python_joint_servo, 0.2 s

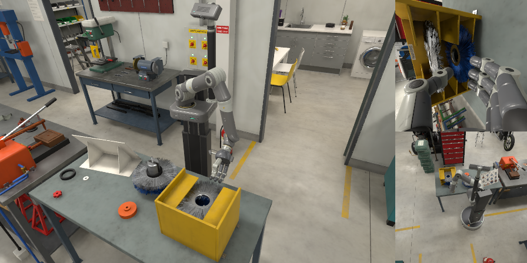R joints -57 53 7 117 -125 72 -33, 490 368 149, 85 -11 -51, -51 7 -86, 32, tips 0 -29 176, 30 27 178, 0 26 178, -30 27 178. Torso joints 963. Base. Camera 1520 724 1192, -76 -34 -55, -38 93 -4
arm.servo_j([-1.001, 0.932, 0.125, 2.035, -2.184, 1.263, -0.578])
arm.gripper.move(0.032)
arm.move_thumb(0.000, -0.029, 0.176)
arm.move_index(0.030, 0.027, 0.178)
arm.move_middle(0.000, 0.026, 0.178)
arm.move_ring(-0.030, 0.027, 0.178)
torso.move(0.963)
base.move(0.000, 0.000, 0.000)

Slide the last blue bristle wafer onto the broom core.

arm.servo_j([-1.039, 0.988, 0.092, 1.985, -2.237, 1.292, -0.572])
arm.gripper.move(0.033)
arm.move_thumb(0.000, -0.030, 0.176)
arm.move_middle(0.000, 0.026, 0.177)
